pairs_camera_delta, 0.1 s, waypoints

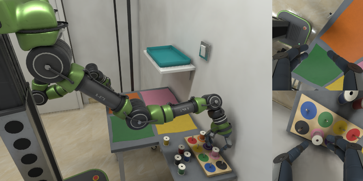R 391 269 889, 3 86 51, -70 -34 63, 44, tips 0 -31 146, 12 30 147, -12 30 147. L -198 58 1211, 3 87 50, 71 -37 60, 46, tips 0 32 146, 12 -31 147, -12 -31 147. Base. Camera 777, -3 -87 -50

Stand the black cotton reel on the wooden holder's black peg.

R: position x=-52 y=-1 z=-9 rotation rx=-0.4 ry=+0.2 rz=+0.1 grip=-1 thumb thumb_x=+0 thumb_y=+0 thumb_z=+0 index index_x=+0 index_y=+0 index_z=+0 middle middle_x=+0 middle_y=+0 middle_z=+0 | L: position x=+0 y=+0 z=+0 rotation rx=-0.1 ry=-0.2 rz=-0.1 grip=-1 thumb thumb_x=+0 thumb_y=+0 thumb_z=+0 index index_x=+0 index_y=-1 index_z=+0 middle middle_x=+0 middle_y=-1 middle_z=+0 | base forward=+0 left=+0 turn_left=+0.0
